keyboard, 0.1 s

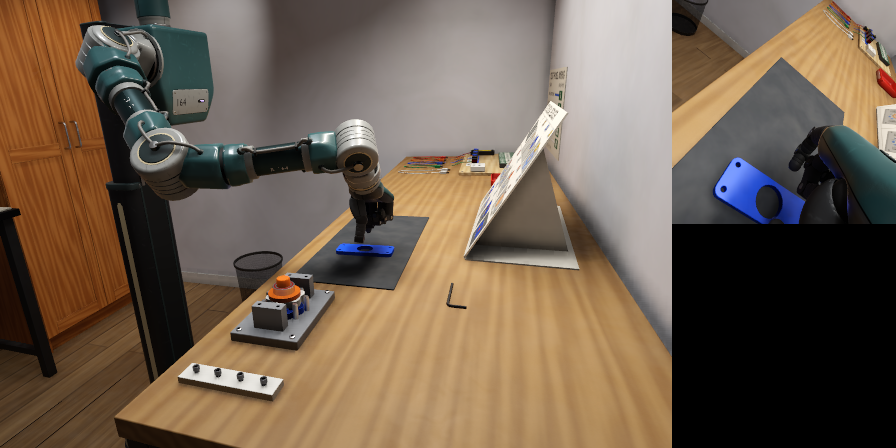R 42 287 818, -1 100 0, 29 1 96, 32, tips 15 15 108, 16 79 109, 7 43 74, -10 40 66, -21 39 60. Base. Camera 318, -2 30 96, 100 6 0

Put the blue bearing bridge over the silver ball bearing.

> f1
